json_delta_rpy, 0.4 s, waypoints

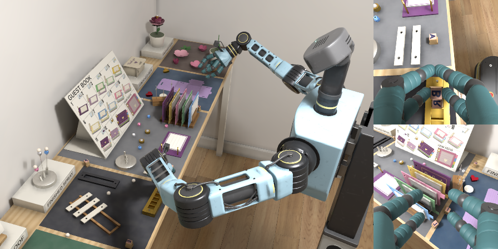R 645 -416 210, 57 57 -59, 71 -71 0, 33, tips 19 -24 131, 19 24 131, -19 24 131, -19 -24 131. L 522 139 78, 17 -58 -80, -98 -17 -9, 0, tips 19 5 131, 19 -8 131, -19 -14 131, -19 16 131. Base. Camera -61 1120 1147, 37 -72 -59, -88 -48 4

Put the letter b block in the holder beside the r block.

{"right": {"position": {"x": 0.0, "y": 0.2, "z": -0.1}, "thumb": {"thumb_x": 0.0, "thumb_y": -0.2, "thumb_z": 0.0}, "index": {"index_x": 0.0, "index_y": -0.2, "index_z": 0.1}, "middle": {"middle_x": 0.0, "middle_y": -0.2, "middle_z": 0.1}, "ring": {"ring_x": 0.0, "ring_y": -0.4, "ring_z": 0.1}}, "left": {"position": {"x": -0.2, "y": -0.3, "z": -2.5}, "rotation": {"roll": 0.0, "pitch": 0.0, "yaw": -0.1}, "thumb": {"thumb_x": 0.0, "thumb_y": -2.3, "thumb_z": -1.0}, "index": {"index_x": 0.0, "index_y": 3.0, "index_z": -2.0}, "middle": {"middle_x": 0.0, "middle_y": 5.9, "middle_z": -1.8}, "ring": {"ring_x": 0.0, "ring_y": -6.1, "ring_z": -1.9}}}
